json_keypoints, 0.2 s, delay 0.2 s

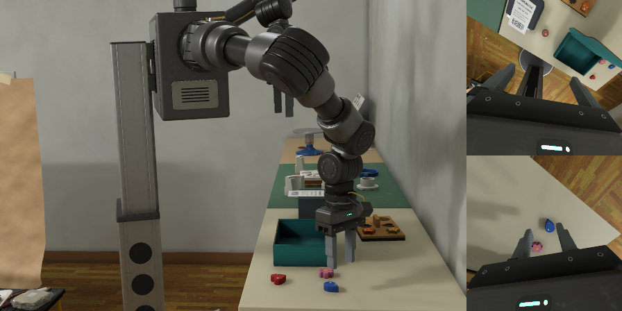R 308 -500 75, 0 0 -100, -88 -47 0, 47. L 315 -30 356, 0 0 -100, 0 -100 0, 110. Base. Camera -132 -1664 534, 17 97 -18, 98 -18 -4
{"right": {"points": [307.8, -499.5, 194.7, 337.6, -484.2, 74.7, 278.5, -515.9, 74.7]}, "left": {"points": [314.6, -30.4, 476.2, 314.7, -95.3, 356.2, 314.6, 34.7, 356.3]}, "base": [0.0, 0.0, 0.000]}

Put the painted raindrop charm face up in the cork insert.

{"right": {"points": [288.7, -490.9, 178.4, 318.0, -474.6, 58.4, 260.0, -508.3, 58.5]}, "left": {"points": [315.2, -29.9, 476.1, 315.2, -94.9, 356.0, 315.2, 35.1, 356.1]}, "base": [0.0, 0.0, 0.001]}
